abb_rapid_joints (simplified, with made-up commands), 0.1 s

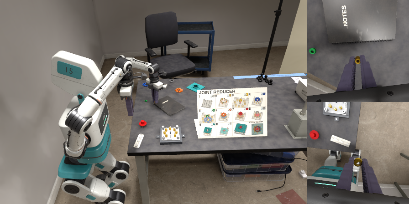R joints 157 22 -112 75 148 -113 54, 340 -130 317, 0 0 -100, 0 -100 0, 20. L joints 135 50 -119 97 118 -95 84, 444 285 91, -1 1 -100, 68 -74 -1, 13. Torso joints 210. Base. Camera 522 -1004 990, -6 82 -57, 100 3 -6
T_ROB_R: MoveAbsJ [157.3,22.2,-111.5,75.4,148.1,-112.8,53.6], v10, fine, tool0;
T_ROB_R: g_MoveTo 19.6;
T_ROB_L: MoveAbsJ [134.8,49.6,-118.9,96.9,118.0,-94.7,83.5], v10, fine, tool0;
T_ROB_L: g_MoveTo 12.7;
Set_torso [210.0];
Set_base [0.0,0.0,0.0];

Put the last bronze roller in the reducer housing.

T_ROB_R: MoveAbsJ [157.3,22.3,-111.5,75.4,148.1,-112.7,53.6], v10, fine, tool0;
T_ROB_R: g_MoveTo 0.0;
T_ROB_L: MoveAbsJ [131.2,40.5,-115.8,93.1,120.3,-91.5,82.0], v400, fine, tool0;
T_ROB_L: g_MoveTo 0.0;
Set_base [-0.2,0.0,0.0];
